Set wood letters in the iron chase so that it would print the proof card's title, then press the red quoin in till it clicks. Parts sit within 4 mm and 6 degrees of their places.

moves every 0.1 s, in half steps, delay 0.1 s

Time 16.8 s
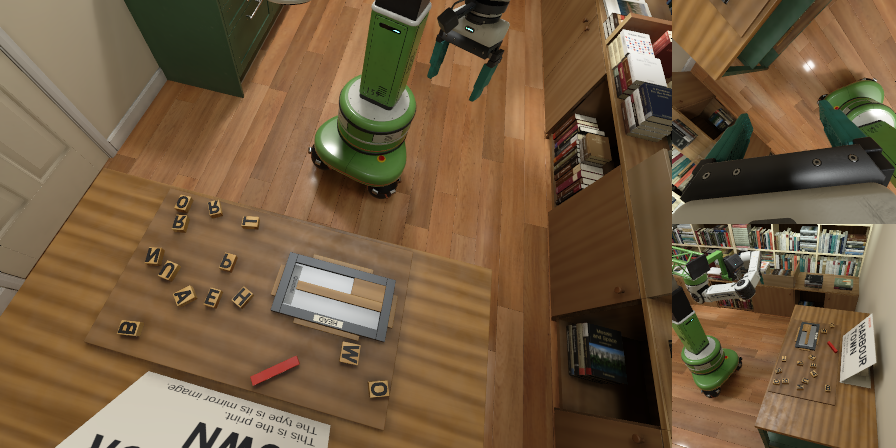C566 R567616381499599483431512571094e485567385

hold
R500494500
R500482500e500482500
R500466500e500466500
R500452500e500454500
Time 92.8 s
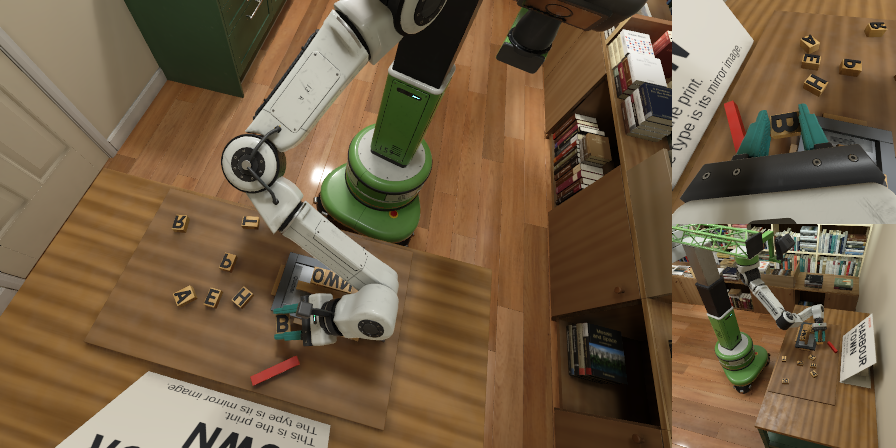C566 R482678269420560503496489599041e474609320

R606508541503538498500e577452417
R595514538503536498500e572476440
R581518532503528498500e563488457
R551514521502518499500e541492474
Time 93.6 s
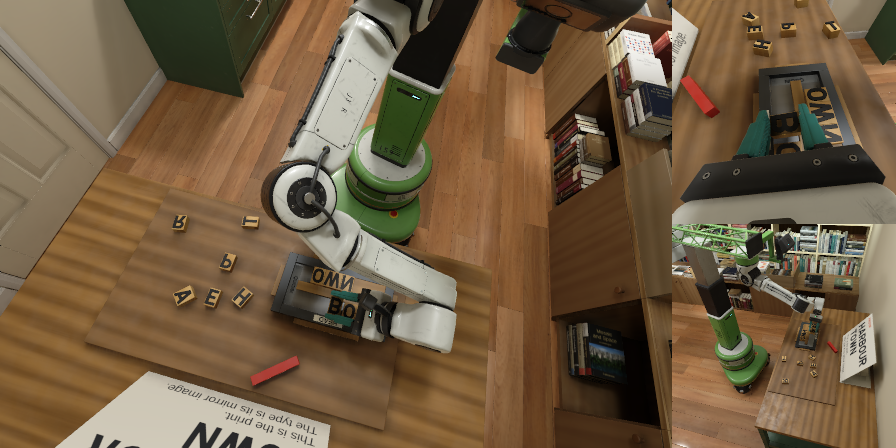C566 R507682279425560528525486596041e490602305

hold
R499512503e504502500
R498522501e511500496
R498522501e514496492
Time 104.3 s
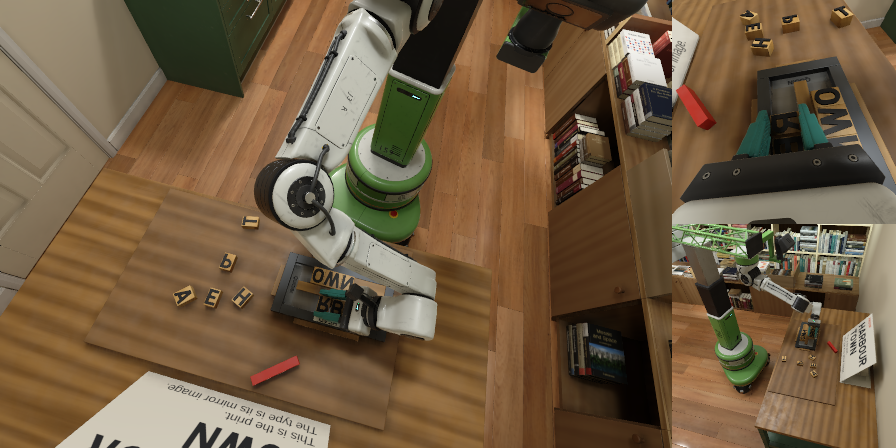C566 R501689281422559521525500597041e490601305

hold
R501500502500500500510
R501500502500500500509
hold
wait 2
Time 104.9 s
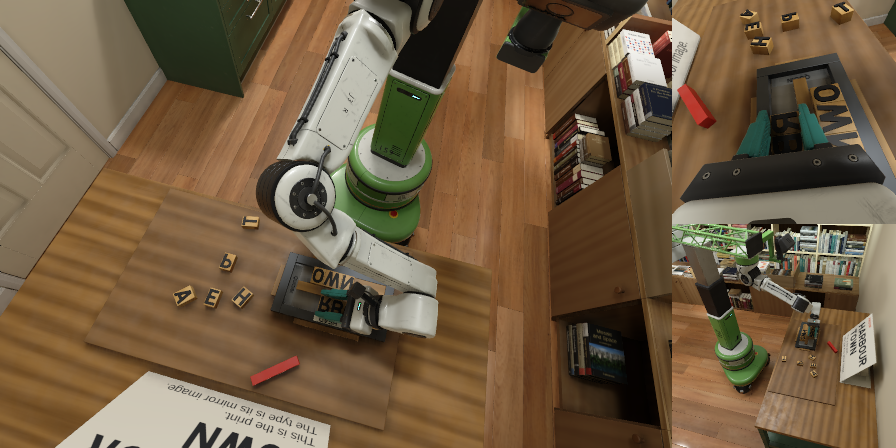C566 R501689281422559520525500597049e490601305

hold
R499496498
R499478498
R496460500500498500500
R476456507500486500500
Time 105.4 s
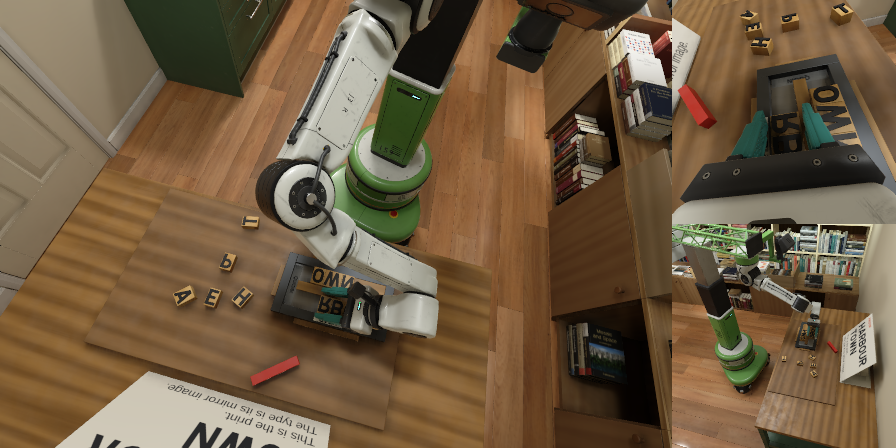C566 R501688281422559520525500597050e489600305

R457464513499474498500e450450513
R444474516499466498500
R442482519501462497500
R444488523501462497500
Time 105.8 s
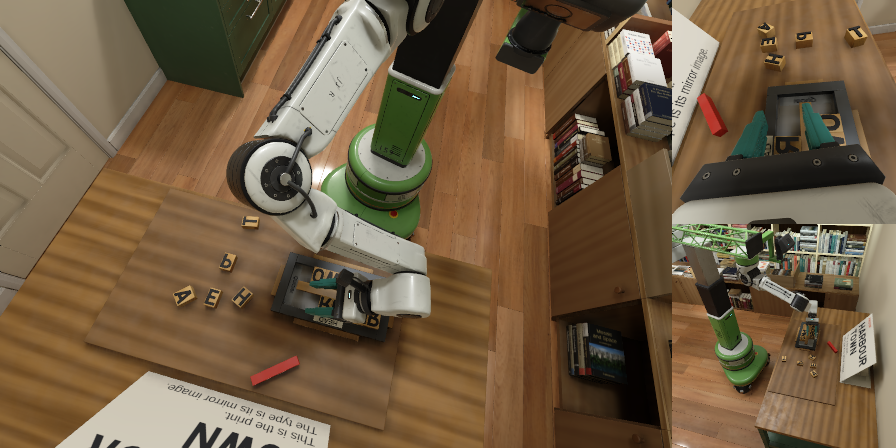C566 R492680283420560504506501600050e477588309

R445492525501462497500
R447494528501462497500e436482553
R449496532501462497500e411528597
R454498536501462497500e395566643
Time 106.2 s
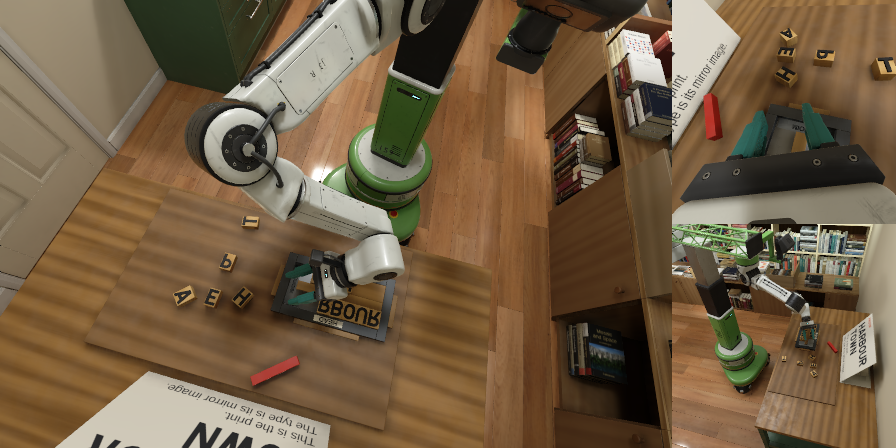C566 R482678287423561485482500598050e468583315

R456498537501462497500e403586677
R459498537499462498500e424588698
R460498539499464498500e452584710
R463500540500466500500e480580714
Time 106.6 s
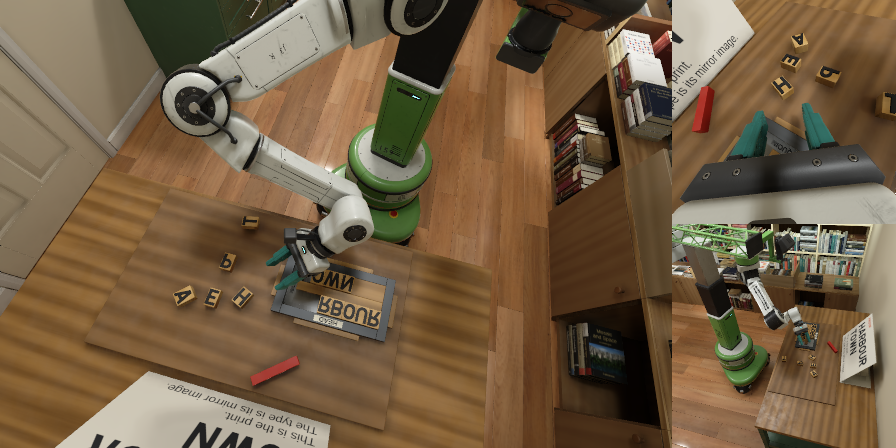C566 R472677296432564464453500588050e446603360

R467500539500466500500e510576718
R470500540500466500500e537568714
R471500542500466500500e561556703
R474500543501466497500e579544685
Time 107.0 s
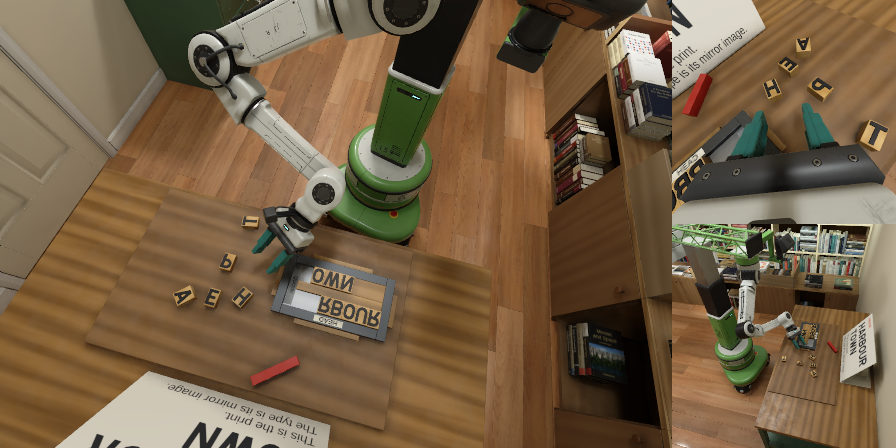C566 R466677303441564451436500577050e449614393

R474502547501466497500e595534669
R474502552502464499500e592514645
R476502555502464499500e574486621
R476502560501462497500e544452597
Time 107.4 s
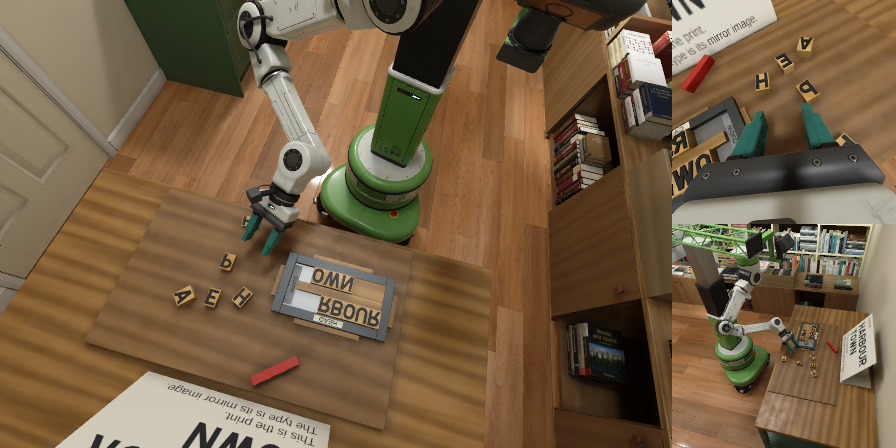C566 R460678313456566439419500559050e466620428

R479504565501462497500e522432579
R480506569502462499500e509420564
R482508570502462499500e506422552
R484508569502460499500e505428541
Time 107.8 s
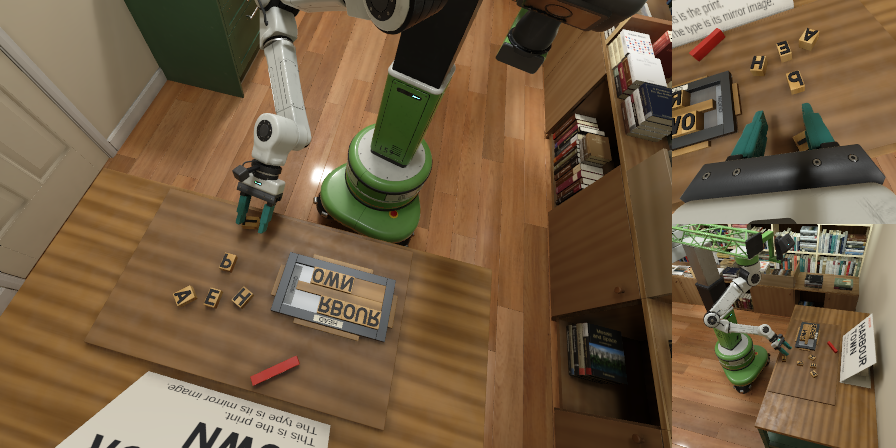C566 R456678328476567429405500531050e473604448

R489512562503464498500e503442530
R490514554502468499500e497450518
R494512538500476500500e491464505
R496506521500488500500e494480501
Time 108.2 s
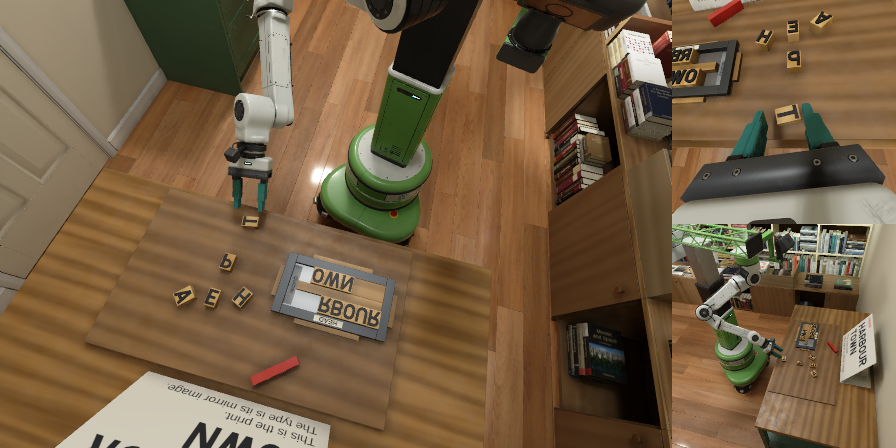C566 R454681339493568427400500510050e474596452

Re497494499
hold
hold
R499512478502500499507
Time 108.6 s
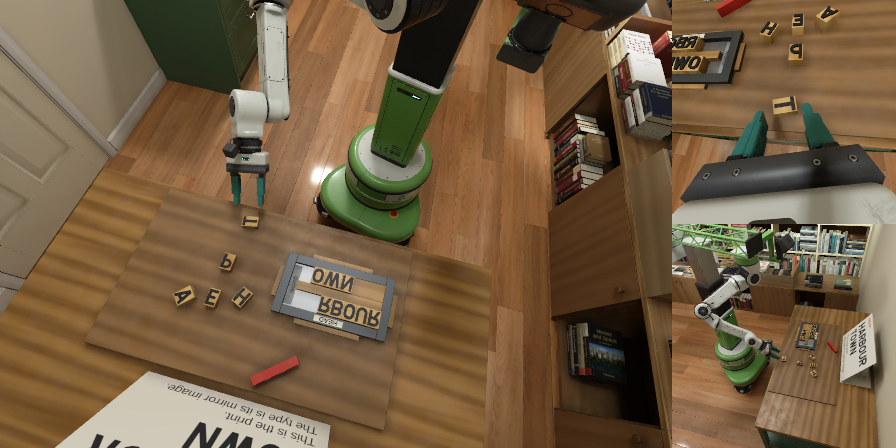C566 R453682342497568426400500504050e473593452

R499526459
R498530453500500500500
R499528462e500550477
R499526475e504542484
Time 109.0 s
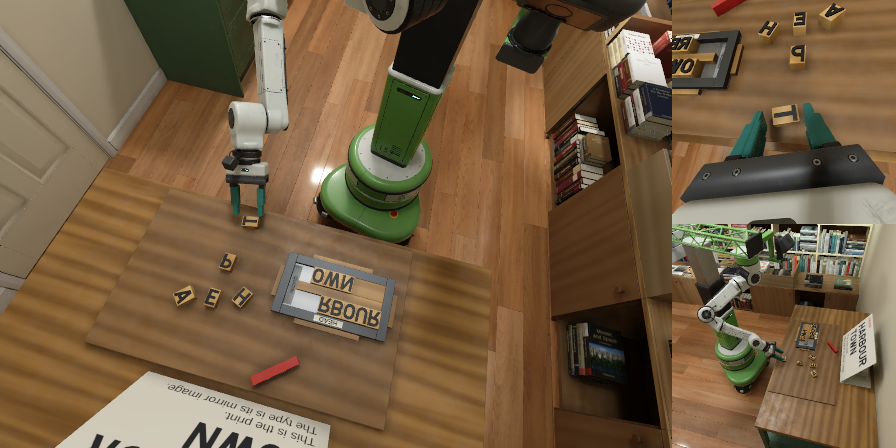C566 R452686334497568427400500504057e470602446

R501522486e503528489
R499514494e500514493
Re501506497
hold
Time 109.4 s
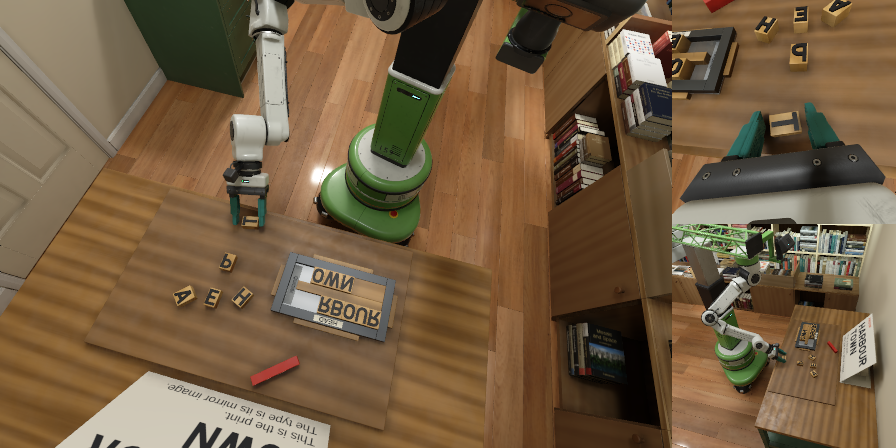C566 R452690332497568427400500504057e470605445

hold
hold
R501500502500500500460
R501500502500500500460
R500500500500500500460
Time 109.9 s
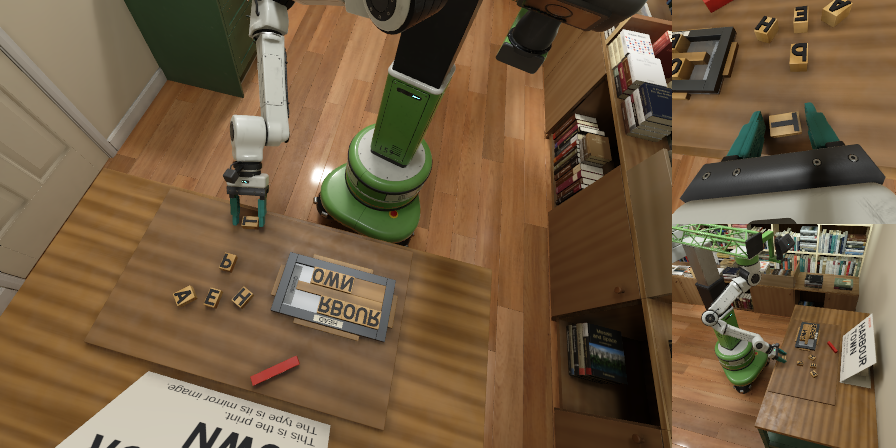C566 R452690332497568427400500504057e471606445

hold
hold
R500498500500500500460
R500498500500500500460
